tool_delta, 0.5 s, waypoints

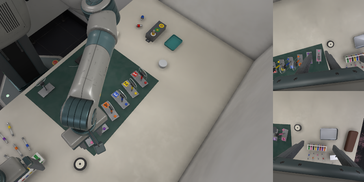R -285 720 8, 0 100 0, -69 0 -72, 128. L -90 739 154, 1 100 -2, -71 -1 -70, 57. Camera 869, 8 90 42, 100 -9 0

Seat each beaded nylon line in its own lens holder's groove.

R500499500500500500500 L467469428500500500500
